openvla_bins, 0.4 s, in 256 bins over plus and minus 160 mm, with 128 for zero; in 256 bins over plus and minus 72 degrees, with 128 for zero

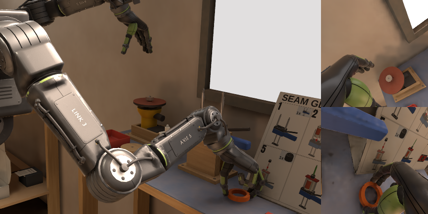R 208 223 983, -3 97 23, 100 2 6, 51, tips 15 12 124, 24 77 125, 6 79 125, -10 40 63, -21 39 57. L -82 -198 1300, -4 97 24, -71 14 -69, 96, tips 15 12 123, 21 -106 124, 4 -106 125, -13 -107 122, -28 -104 102. Base. Camera 465, 4 -97 -24

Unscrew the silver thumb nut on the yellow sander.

116 105 127 129 109 123 95 128 129 128 128 127 128 128 127 128 128 128 126 128 128 126 128 128 128 128 128 128 255 128 128 128 128 128 128 128 128 128 128 128 128 128 128 128 128 128 128
